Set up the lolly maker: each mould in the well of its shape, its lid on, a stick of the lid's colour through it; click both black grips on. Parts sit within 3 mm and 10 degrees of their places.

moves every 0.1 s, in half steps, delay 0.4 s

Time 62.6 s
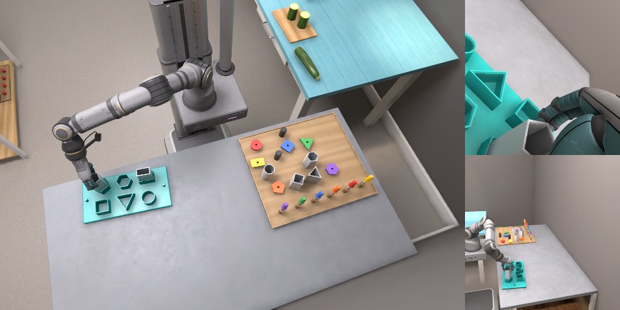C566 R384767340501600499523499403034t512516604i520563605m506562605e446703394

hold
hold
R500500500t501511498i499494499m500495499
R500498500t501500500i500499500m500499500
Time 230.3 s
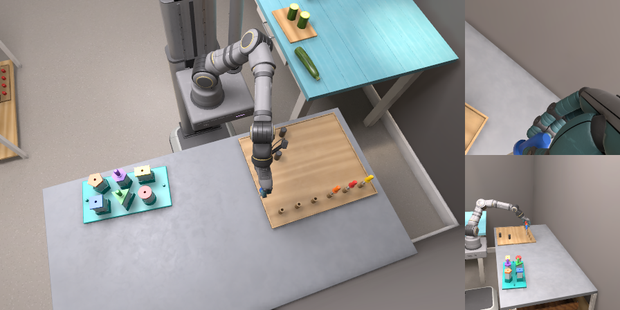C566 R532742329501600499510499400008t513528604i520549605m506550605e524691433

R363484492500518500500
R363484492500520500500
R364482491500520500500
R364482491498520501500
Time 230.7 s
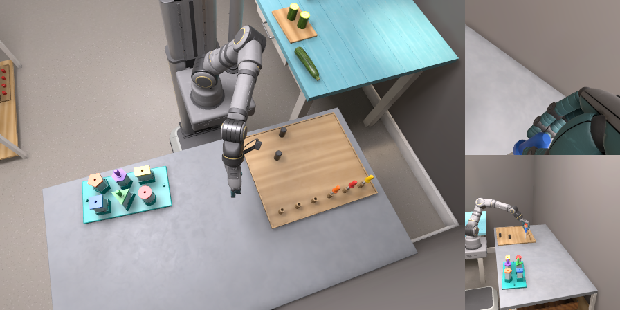C566 R505739327501600498497498400008t513528604i520549605m506550605e517685430

R363482492498520501500e462496461
R363484492498520501500e462500456
R364484491500518500500e460504450
R364484491500518500500e454508447
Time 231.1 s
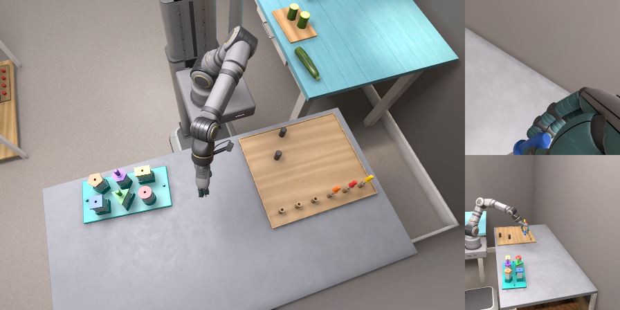C566 R484736325501600498486499401008t513528604i520549605m506550605e511683427

R363484492500520500500
R363484492498520501500
R363484492498520501500
R363488492498520501500
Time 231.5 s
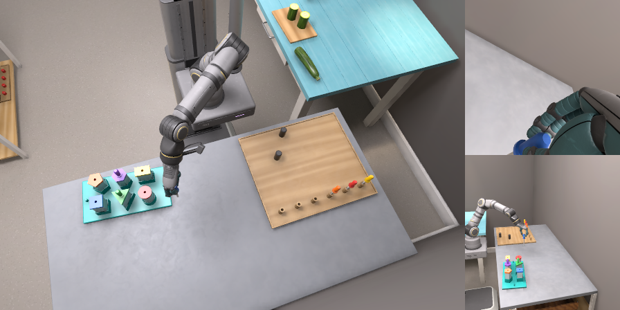C566 R460733324501600498475498403008t513528604i520549605m506550605e504683419

R363492492498520501500
R361496493498518501500e422540441
R361502493498518501500e415548444
R363508492498518501500
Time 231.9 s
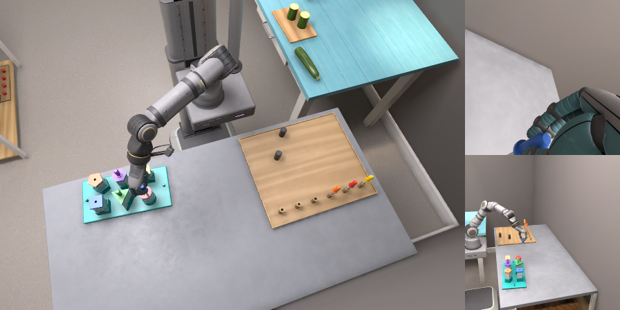C566 R436731322500600498463498407008t513528604i520549605m506550605e495685409

R370524491498516501500
R380540494497512500500
R406552496
R440552498t502513496
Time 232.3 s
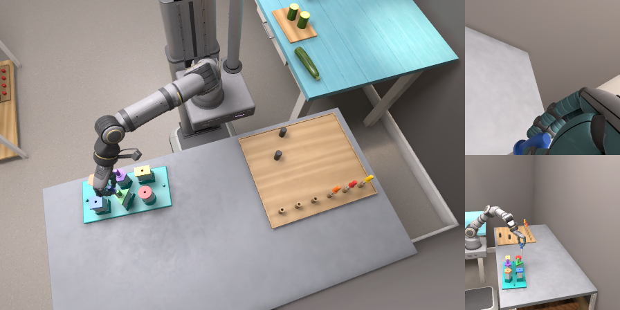C566 R408730320500600497452498412008t513528604i520549605m506550605e477694397

R473540498
R492522499
hold
hold
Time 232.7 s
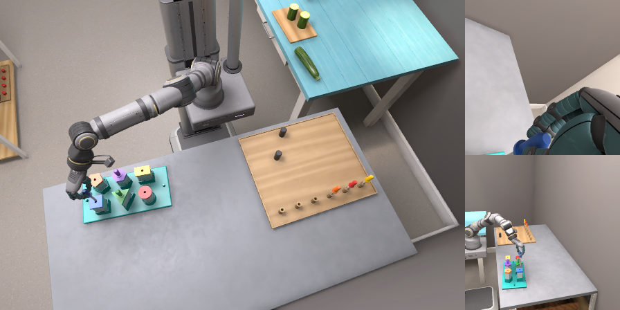C566 R392737319500600497448497415008t513528604i520549605m506550605e465702393

hold
hold
R504500505
R506502508
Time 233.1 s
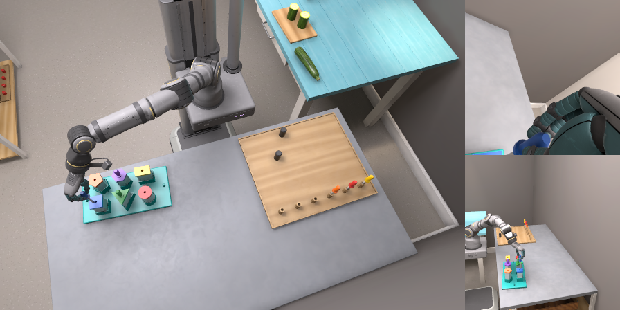C566 R389741319500600496447497415008t514529604i520549605m506550605e462704393

R506504508
R504506505
R501506502
R500506500
R500508500
R502510499
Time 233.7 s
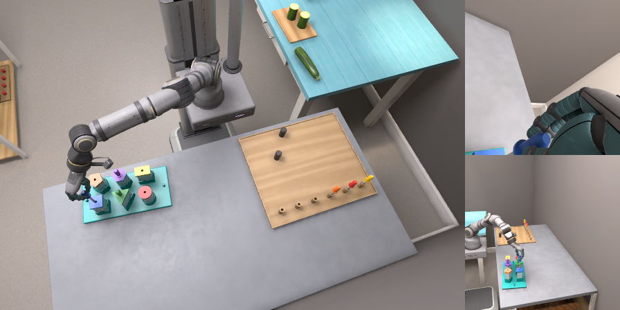C566 R390742320500600496448497415008t514529604i520549605m506550605e464703393

R502508499
hold
hold
hold
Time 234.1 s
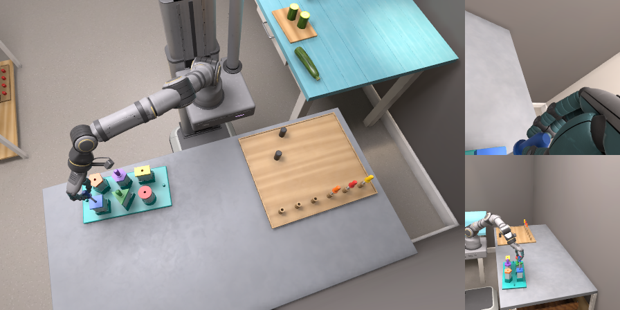C566 R390743320500600496448497415008t514529604i520549605m506550605e464703393

R497512500500500497500
R496526501502500496500
R496544501502500496500
R497556500e503518488
R500558500
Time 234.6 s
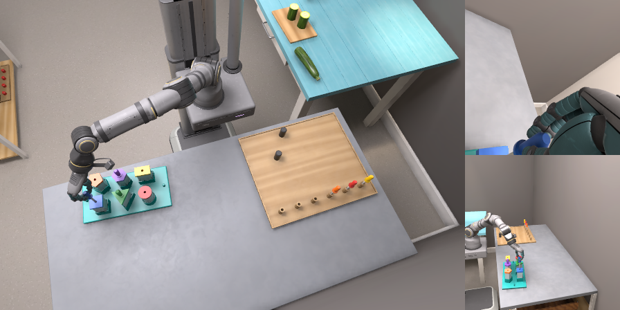C566 R390744320500600496448497415008t514529604i520549605m506550605e464703393

R502554499
R502542499
R500532500
R500520500
